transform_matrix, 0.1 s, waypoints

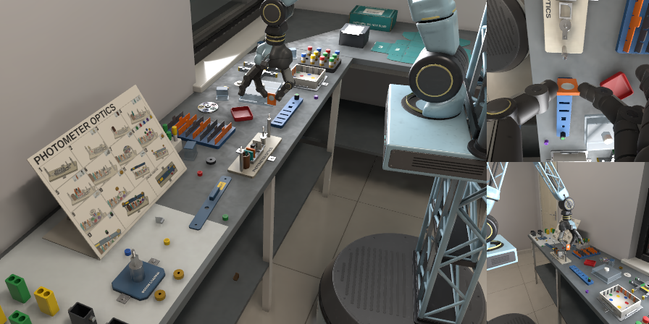R 536 -101 162, 4 -1 -100, 98 -18 4, 25, tips 0 -25 175, 30 95 176, 0 23 177, -30 104 172. Base. Camera 255 1297 888, 22 -79 -58, -97 -25 -1
matrix: 0.185 0.982 0.039 0.536 0.983 -0.185 -0.012 -0.101 -0.005 0.040 -0.999 0.162; gripper: 0.025; thumb: 0.000 -0.025 0.175; index: 0.030 0.095 0.176; middle: 0.000 0.023 0.177; ring: -0.030 0.104 0.172
base: 0.000 0.000 0.000

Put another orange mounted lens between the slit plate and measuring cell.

matrix: 0.176 0.984 0.038 0.544 0.984 -0.176 -0.013 -0.045 -0.006 0.040 -0.999 0.165; gripper: 0.010; thumb: 0.000 -0.014 0.172; index: 0.030 0.094 0.176; middle: 0.000 0.007 0.172; ring: -0.030 0.100 0.175
base: 0.001 0.000 -0.001
